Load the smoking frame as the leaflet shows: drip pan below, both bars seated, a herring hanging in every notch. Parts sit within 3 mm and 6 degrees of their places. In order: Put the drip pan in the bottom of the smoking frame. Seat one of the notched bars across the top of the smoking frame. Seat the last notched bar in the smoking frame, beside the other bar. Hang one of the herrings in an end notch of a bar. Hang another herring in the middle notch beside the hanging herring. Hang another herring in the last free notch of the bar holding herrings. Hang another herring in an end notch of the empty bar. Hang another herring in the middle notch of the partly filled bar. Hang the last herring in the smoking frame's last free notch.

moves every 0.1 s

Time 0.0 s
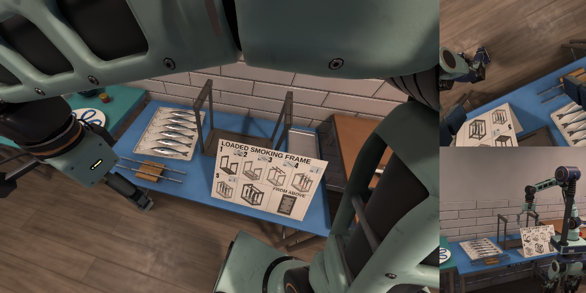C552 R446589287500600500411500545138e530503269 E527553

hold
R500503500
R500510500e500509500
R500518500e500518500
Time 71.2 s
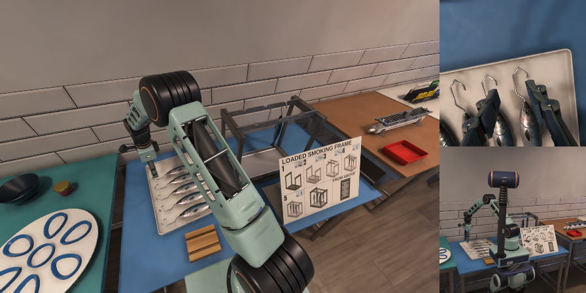C544 R419662377493600505453492588043e476540325 E481544

R483527507506508503500e485516502
R492523504503503502500
R499514502501501501500
hold
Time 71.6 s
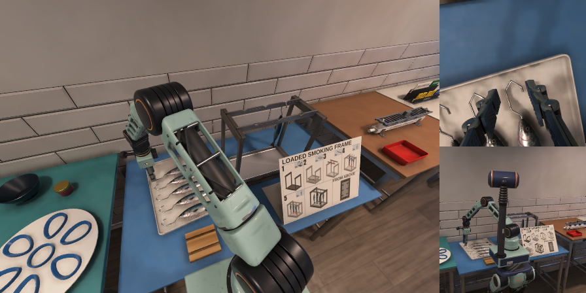C544 R416671379492599509458488590043e471546326 E481544

hold
hold
R499508501
R498516502
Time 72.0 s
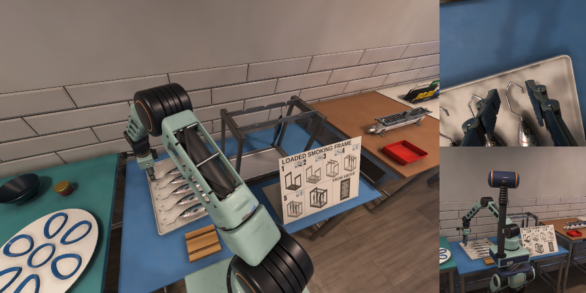C544 R415673379492599509458488590043e471546326 E481544

R498519502
R499516502
R500510501
hold
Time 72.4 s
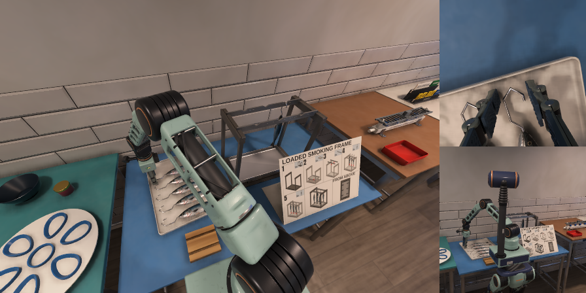C544 R415678379492599509458488590043e469551328 E481544

hold
R500500500500500500483
hold
hold
hold
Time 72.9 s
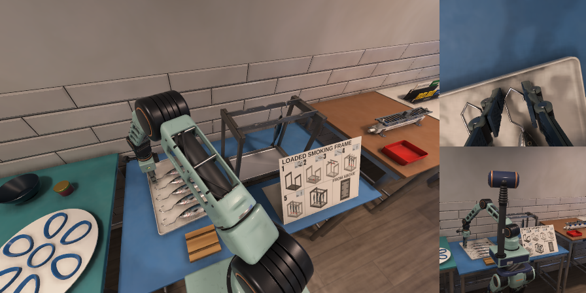C544 R415678379492599509458488590031e469551328 E481544

hold
hold
R500500500500500500496
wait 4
R500488500498500498500
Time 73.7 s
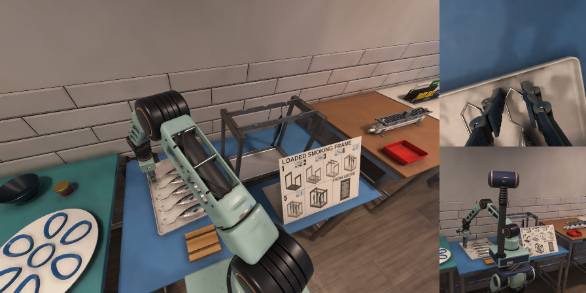C544 R415678379492599509458488590029e469551328 E481544

R499476500496500495500
R499462501494500494500
R500456501494500495500
R501450501496500497500
